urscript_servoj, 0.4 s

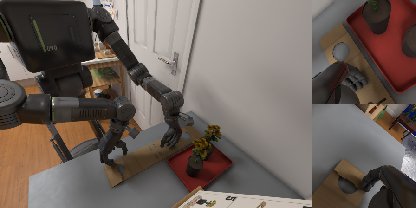R joints 67 8 -95 73 -115 97 -6, 450 -41 810, 11 24 -96, -23 -94 -26, 43, tips 15 18 124, 23 76 126, 7 74 125, -10 40 66, -21 39 59. L joints 44 10 -30 61 22 -94 95, 556 147 810, -9 -53 -84, -25 -81 54, 36, tips 15 -21 124, 21 -72 126, 4 -72 125, -12 -73 122, -28 -75 109. Torso joints 355. Base. Camera 775 -229 1339, -51 64 -58, 75 66 6
servoj([1.1768, 0.1398, -1.6653, 1.2675, -2.0100, 1.6933, -0.1064]) # right
rq_move(142) # right
set_thumb([0.015, 0.018, 0.124]) # right
set_index([0.023, 0.076, 0.126]) # right
set_middle([0.007, 0.074, 0.125]) # right
set_ring([-0.010, 0.040, 0.066]) # right
set_little([-0.021, 0.039, 0.059]) # right
servoj([0.7656, 0.1696, -0.5283, 1.0609, 0.3903, -1.6389, 1.6652]) # left
rq_move(158) # left
set_thumb([0.015, -0.021, 0.124]) # left
set_index([0.021, -0.072, 0.126]) # left
set_middle([0.004, -0.072, 0.125]) # left
set_ring([-0.012, -0.073, 0.122]) # left
set_little([-0.028, -0.075, 0.109]) # left
set_torso([0.355])
set_base([0.000, 0.000, 0.0000])

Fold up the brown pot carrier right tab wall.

servoj([1.2149, 0.2134, -1.6415, 1.3919, -1.9824, 1.7352, -0.0745]) # right
rq_move(90) # right
set_thumb([0.015, 0.011, 0.124]) # right
set_index([0.023, 0.084, 0.125]) # right
set_middle([0.007, 0.090, 0.126]) # right
set_ring([-0.010, 0.040, 0.067]) # right
servoj([0.7566, 0.1682, -0.5262, 1.0508, 0.3948, -1.6272, 1.6629]) # left
rq_move(138) # left
set_index([0.021, -0.075, 0.125]) # left
set_middle([0.003, -0.086, 0.128]) # left
set_base([0.000, 0.000, -0.0004])
